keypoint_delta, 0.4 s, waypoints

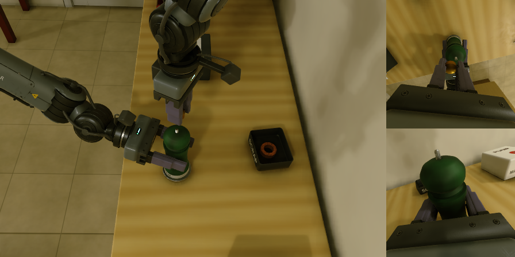R 4 654 403, 95 17 -25, -25 0 -97, 54. L -8 529 421, 0 100 0, -45 0 -89, 24. Base. Camera 1589, 3 81 58, 100 -4 0

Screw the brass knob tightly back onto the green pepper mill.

R500501501497500490502500508 L496500488510500521490500479 B500500500
